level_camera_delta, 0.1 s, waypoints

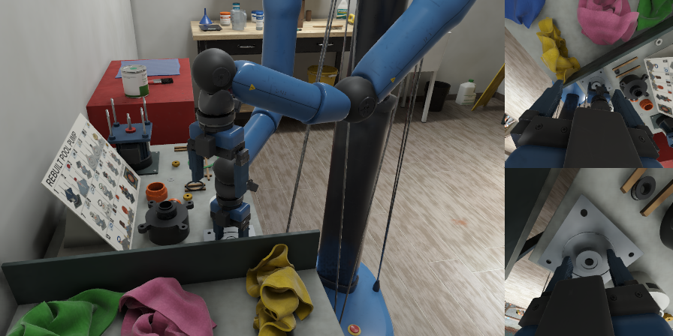R -51 689 791, 0 100 0, -87 0 50, 64. L -63 407 642, 0 100 0, -86 0 51, 94. Base. Camera 724, 1 50 86, 100 -1 0

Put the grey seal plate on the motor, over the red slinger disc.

R500499500500500500477 L500500500 B500500500
